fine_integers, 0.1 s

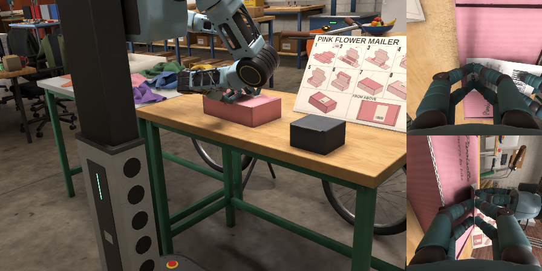R 402 -21 925, 94 -7 -34, 34 -2 94, 0, tips 18 -6 131, 19 6 131, -19 5 131, -19 -6 130. L 485 -32 909, 1 0 -100, -100 7 -1, 0, tips 19 4 130, 19 -7 130, -19 -6 129, -19 6 130. Base. Camera -613 -980 1282, 62 70 -35, 73 -68 -7
40201,-2086,92455,14969,14008,9795,0,1830,-559,13059,1857,581,13068,-1857,502,13093,-1857,-634,13021,48489,-3182,90910,-21380,22993,-85,0,1857,444,12987,1857,-669,12960,-1857,-554,12944,-1857,575,12973,0,0,0

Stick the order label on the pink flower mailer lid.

40177,-2180,92511,14976,14007,9802,0,1830,-158,12859,1857,-219,12668,-1857,-399,12693,-1857,165,12622,48411,-3057,90152,-21405,23026,-20,4,1860,-284,12626,1857,511,12407,-1857,556,12468,-1857,-559,12480,-13,-6,-1
